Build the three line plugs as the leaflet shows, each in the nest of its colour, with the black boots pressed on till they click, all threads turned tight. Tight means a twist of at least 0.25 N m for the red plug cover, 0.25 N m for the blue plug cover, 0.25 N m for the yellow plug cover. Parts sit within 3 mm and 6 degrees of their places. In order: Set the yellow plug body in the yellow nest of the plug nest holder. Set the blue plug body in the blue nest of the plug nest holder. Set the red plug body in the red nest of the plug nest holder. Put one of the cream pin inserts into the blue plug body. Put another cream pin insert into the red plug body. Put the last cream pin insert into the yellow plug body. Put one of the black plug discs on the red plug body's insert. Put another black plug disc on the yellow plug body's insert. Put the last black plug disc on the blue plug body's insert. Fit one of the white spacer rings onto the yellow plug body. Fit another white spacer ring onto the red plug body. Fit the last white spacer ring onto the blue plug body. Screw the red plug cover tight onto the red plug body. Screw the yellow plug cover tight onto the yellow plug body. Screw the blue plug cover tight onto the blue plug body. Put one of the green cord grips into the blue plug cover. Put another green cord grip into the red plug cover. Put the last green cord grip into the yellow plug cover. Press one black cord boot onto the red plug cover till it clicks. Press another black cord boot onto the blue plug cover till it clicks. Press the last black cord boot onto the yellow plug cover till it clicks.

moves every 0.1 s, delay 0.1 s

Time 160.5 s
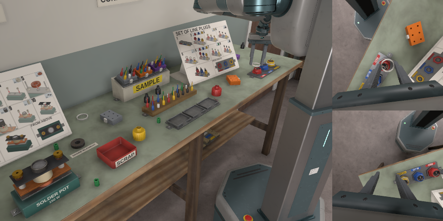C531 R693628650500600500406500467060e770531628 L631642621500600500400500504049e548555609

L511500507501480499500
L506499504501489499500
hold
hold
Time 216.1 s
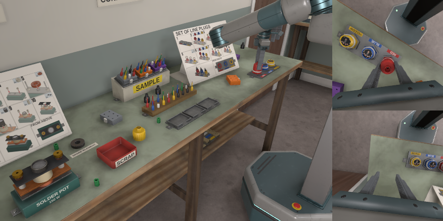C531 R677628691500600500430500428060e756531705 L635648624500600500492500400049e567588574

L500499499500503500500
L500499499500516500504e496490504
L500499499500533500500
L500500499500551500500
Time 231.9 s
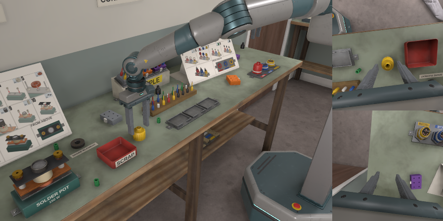C531 R652630715500600500430500428060e731530709 L474651469500600500433500426068e550543460

L501514500
hold
hold
L501500500
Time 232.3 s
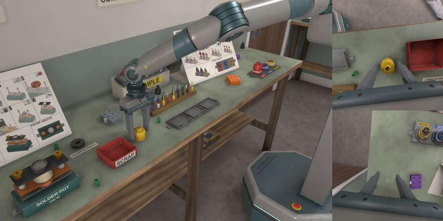C531 R652630715500600500430500428060e731530709 L474656469500600500433500426068e548546463

hold
L501499500500500500476
hold
L502498500
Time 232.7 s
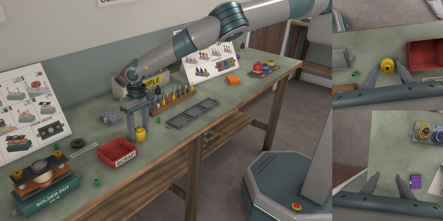C531 R652630715500600500430500428060e731530709 L474656469500600500433500426049e548546463

hold
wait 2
L501492500
L502484500
L503470502
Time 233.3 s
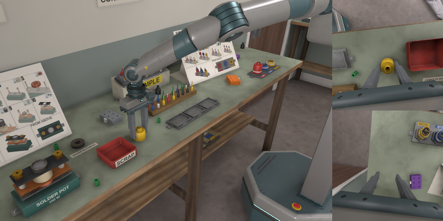C531 R652630715500600500430500428060e731530709 L474656469500600500433500426049e548546463

L507460506
L519462517500498500500
L532471531500496500500
L543483542500494500500
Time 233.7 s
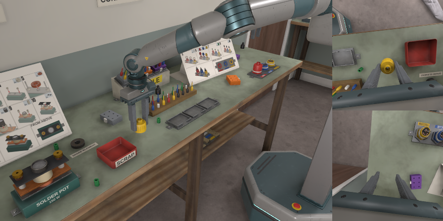C531 R652630715500600500430500428060e731530709 L476646471500600500433500425049e552541456

L549489548501493500500
L552493550501493499500
L553495551501493499500
L554496552501493499500
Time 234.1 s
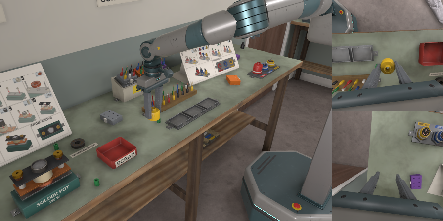C531 R652630715500600500430500428060e731530709 L490642485499600499439499421049e559540447

L554496552501493499500
L555496551501493499500
L554496551501493499500
L554496552500493500500
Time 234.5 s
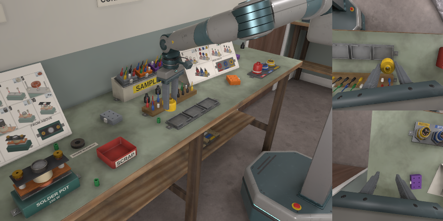C531 R652630715500600500430500428060e731530709 L507641502500600500445499416049e561540444

L554497552500494499500
Re498501499 L554496552500494499500e484497519
L553496551501493499500e481496522
L553496551501493500500e477496528
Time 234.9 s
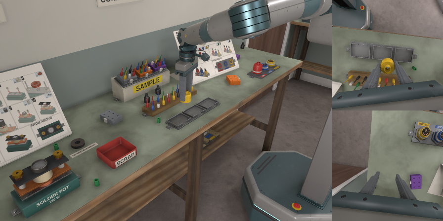C531 R652630715500600500430500428060e731530710 L524640518500600499452499412049e559540448

L553496550501493500500e476496533
L553496551501493500500
L553496551501493499500
L554496551500493499500
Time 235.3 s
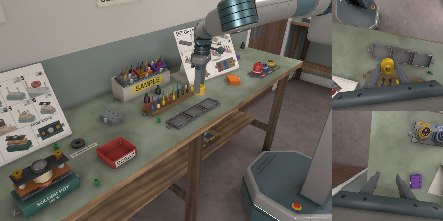C531 R652630715500600500430500428060e731530710 L541639535499600500459499409049e552538457

L554496550500493499500e470499557
L554496550500493500500e470498565
L553496550501493500500
L553496551501493500500
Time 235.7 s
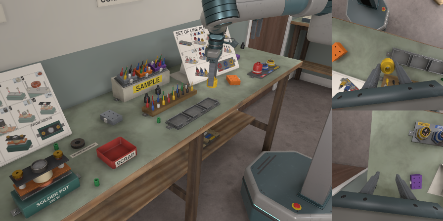C531 R652630715500600500430500428060e731531710 L558638551500600499466499406049e542538475

L553496551501493499500
L553496551501493499500
L553497550500493499500e490508587
L553497551500493500500e494508588
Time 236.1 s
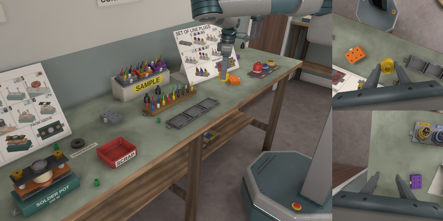C531 R652630715500600500430500428060e731531709 L575637568499600500473500404049e535540499

L553497551501493500500e501508589
L553496551501493500500
L554497550501493499500
L553496550501493499500
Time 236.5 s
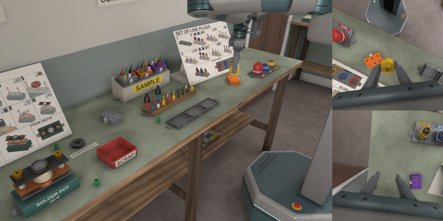C531 R652630715500600500430500428060e731530710 L592636585499600500481499402049e534542529

L553496550501493499500e523510579
L553496550501493500500
L553496550500493500500
L553497550500493500500
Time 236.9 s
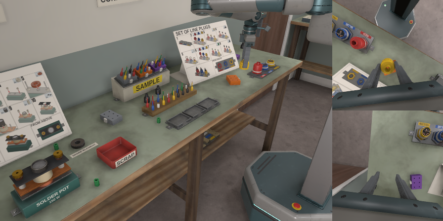C531 R652630715500600500430500428060e731530709 L609635601500600500489500401049e541546555

L553497550501493500500e539509566
L553496549501494500500e541506562
L552496549501494500500e545505559
L552496550501493499500e546505554
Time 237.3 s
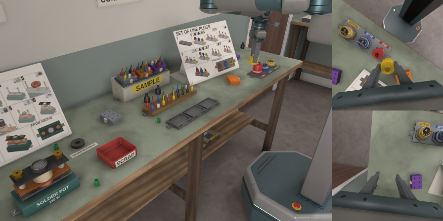C531 R653630715500600500430500428060e731530709 L626635618499600499497499400049e554549578

L552496550501493499500
L552496550501493499500
L552496550501493500500
L552496550501493500500
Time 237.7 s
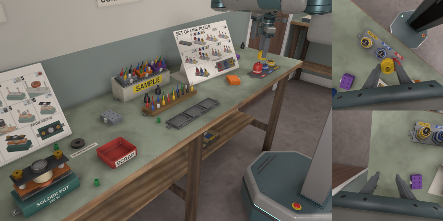C531 R653630715500600500430500428060e731530710 L641634632500600499503499400049e569550595

L551498548501494500500
L543505540501495500500e549507530
L533514531502496500500
L520519518502497500500
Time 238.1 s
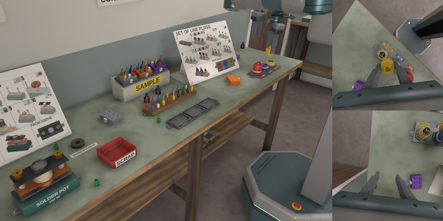C531 R653630715500600500430500428060e731530709 L659633650500600499511499401049e587553608

L510518509
L503512503
hold
L501502499
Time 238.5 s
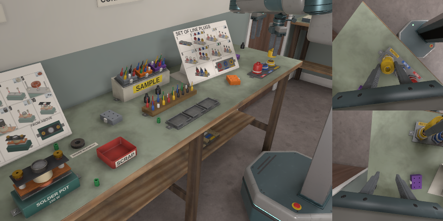C531 R652630715500600500430500428060e731530710 L664639655500600500514500401049e593556611

hold
hold
hold
hold
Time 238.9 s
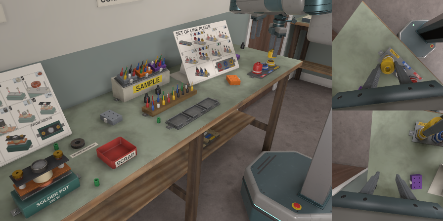C531 R652630715500600500430500428060e731530709 L664640655500600500514500401049e594557611

hold
L498499497
hold
hold
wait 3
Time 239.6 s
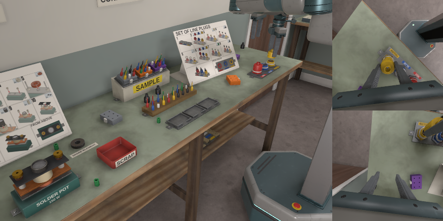C531 R652630715500600500430500428060e731530709 L664640655500600500514500401049e593557610

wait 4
L500505498
L501510497
L501515497
L500517497
L500516498
